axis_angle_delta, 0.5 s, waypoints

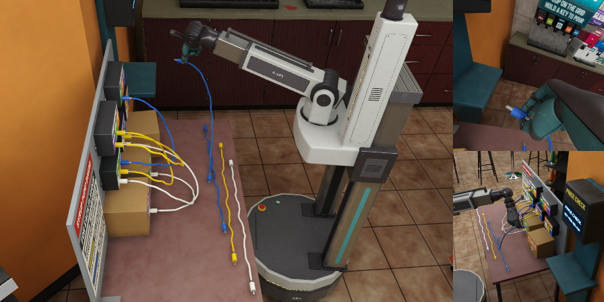R 651 -246 1152, 30 0 -95, -16 -99 -5, 9, tips 15 32 122, 24 58 122, 8 56 124, -8 29 64, -17 31 56. Base. Camera 460 1419 2095, -2 -75 -66, -100 -3 6

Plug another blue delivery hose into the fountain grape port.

position: 8.2 7.9 1.8; rotation: 0.31 0.07 0.95 18.6; gripper: 0.0; thumb: 0.2 2.1 -0.8; index: -0.2 -0.9 -0.3; middle: -0.2 -1.1 -0.5; ring: 0.0 0.0 -0.1; little: 0.0 0.0 0.1
base: 0.0 0.0 0.0
